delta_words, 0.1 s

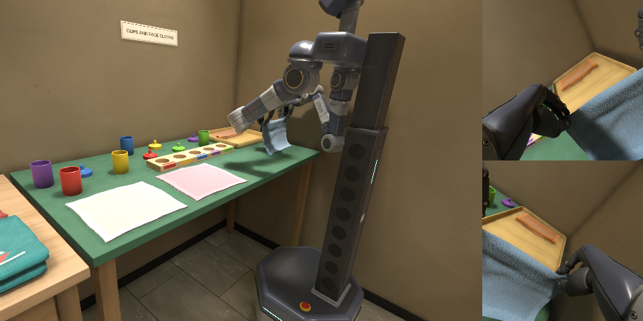R 264 261 1534, -20 97 11, -75 -22 63, 8, tips 13 37 125, 22 52 126, 4 69 125, -13 53 121, -28 55 109. L 134 260 1381, -14 97 18, 75 22 -62, 4, tips 15 -35 125, 21 -54 126, 4 -55 126, -13 -47 122, -28 -50 109. Base. Camera 417, 2 33 94, 100 -7 0

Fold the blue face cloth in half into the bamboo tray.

R left 8 up 20 away 3 tipaway 2 tipleft 2 close 8t503505499i499495498m500500500r500500500l500500500 L left 7 up 19 away 3 tipaway 2 tipleft 2 close 4t499498499i500502499m500501500r500500500l500500500 B500500500
